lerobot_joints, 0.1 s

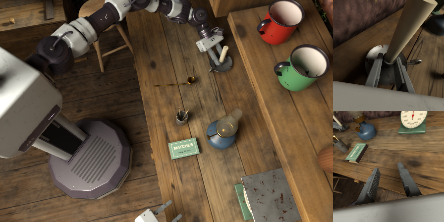R joints 92 29 -116 86 -7 13 -94, 640 31 68, 29 80 -53, 94 -34 0, 46. L joints 74 85 -121 57 20 44 -89, 493 667 17, 80 -29 -53, -34 -94 0, 28. Torso joints 676. Camera 616 33 1016, -20 29 -94, 84 54 -1
{"right_j1.pos": 91.6, "right_j2.pos": 28.8, "right_j3.pos": -115.6, "right_j4.pos": 85.6, "right_j5.pos": -7.3, "right_j6.pos": 12.6, "right_j7.pos": -94.0, "right_grip.pos": 44, "left_j1.pos": 73.6, "left_j2.pos": 85.2, "left_j3.pos": -120.8, "left_j4.pos": 56.6, "left_j5.pos": 19.5, "left_j6.pos": 44.1, "left_j7.pos": -88.8, "left_grip.pos": 27, "t1.pos": 675.7}

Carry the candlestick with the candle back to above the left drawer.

{"right_j1.pos": 91.6, "right_j2.pos": 28.7, "right_j3.pos": -115.5, "right_j4.pos": 85.6, "right_j5.pos": -7.3, "right_j6.pos": 12.6, "right_j7.pos": -94.0, "right_grip.pos": 44, "left_j1.pos": 71.2, "left_j2.pos": 84.4, "left_j3.pos": -120.2, "left_j4.pos": 55.2, "left_j5.pos": 22.2, "left_j6.pos": 44.4, "left_j7.pos": -86.9, "left_grip.pos": 22, "t1.pos": 675.8}
